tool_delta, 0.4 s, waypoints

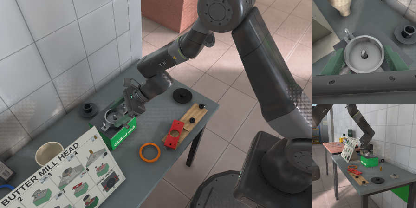R -133 741 532, -74 63 -23, -29 0 96, 76. Base. Camera 868, 2 78 62, 100 -3 0

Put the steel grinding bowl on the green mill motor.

R495500505500499500499 B500500500
